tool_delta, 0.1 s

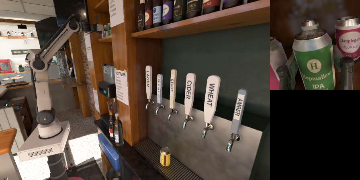R -220 -232 1350, 81 0 58, 58 0 -81, 64. Base. Camera 782, -1 28 96, 100 4 0

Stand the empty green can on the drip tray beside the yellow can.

R501500500500500500496
